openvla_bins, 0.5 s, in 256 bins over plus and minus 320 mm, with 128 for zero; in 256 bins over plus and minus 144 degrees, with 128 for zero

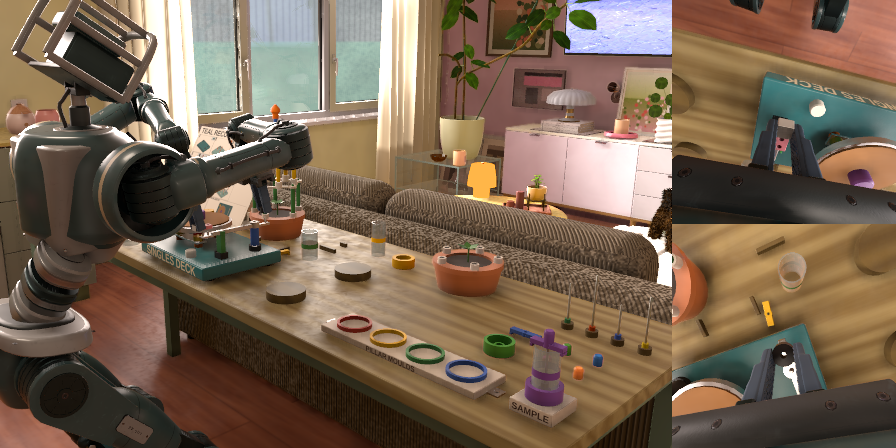R -183 -44 1734, 20 90 38, 56 22 -80, 23. L -328 1 1615, 18 89 42, -68 -20 71, 17. Base. Camera 562, 0 -96 -26

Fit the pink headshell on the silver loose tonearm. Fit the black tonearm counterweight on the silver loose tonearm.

128 130 129 128 128 128 36 128 129 128 128 128 128 21 128 128 128
